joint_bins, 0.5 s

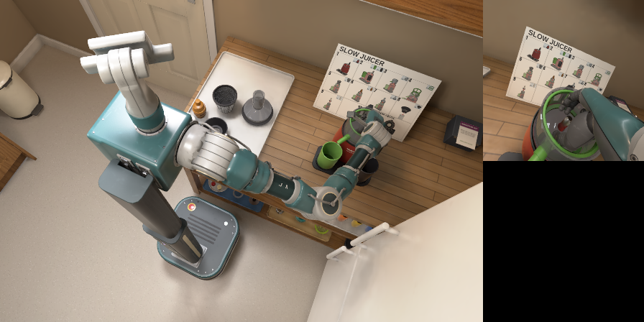R joints 13 59 -9 70 77 -44 -5, 558 -511 993, 12 22 -97, 98 -20 8, 41, tips 15 19 124, 24 74 125, 6 74 125, -10 41 66, -22 39 59. Torso joints 876. Base. Camera -213 -374 2151, 35 17 -92, 43 -90 0

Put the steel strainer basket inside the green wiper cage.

137 142 127 156 118 107 162 79 128 133 128 128 124 128 128 124 128 128 128 128 128 128 128 128 128 128 128
